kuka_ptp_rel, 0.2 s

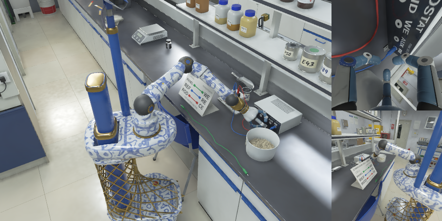R joints -44 68 -56 95 -42 -15 103, 741 -12 887, 75 -28 -60, 53 -27 80, 29, tips 0 -23 133, 19 11 133, -19 11 133. Torso joints 536. Base. Camera 118 -1221 2022, 3 78 -62, 100 -8 -5

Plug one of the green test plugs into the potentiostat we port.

PTP_REL {A1 -0.24, A2 -0.18, A3 -0.13, A4 0.34, A5 0.09, A6 -0.06, A7 -0.12}
GRIP(29.7)
